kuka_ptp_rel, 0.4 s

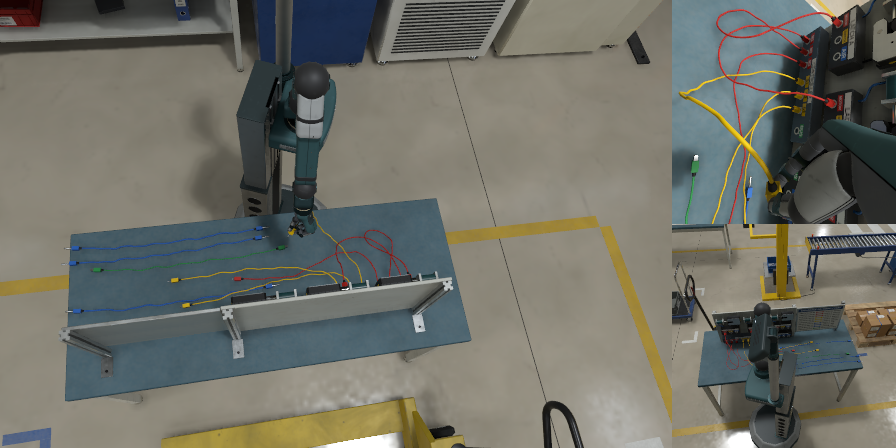R joints 77 21 140 -1 -64, 121 -361 1171, -52 -16 -84, 82 -36 -44, 0, tips 9 36 124, 17 56 125, 7 45 63. Torso joints 936. Base. Camera 219 -981 2802, 2 38 -92, 97 21 11

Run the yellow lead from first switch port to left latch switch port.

PTP_REL {A1 -2.64, A2 -0.04, A3 -0.91, A4 2.45, A5 0.01}
GRIP(0.4)
SET_thumb({thumb_x 1.2, thumb_y 0.2, thumb_z -0.3})
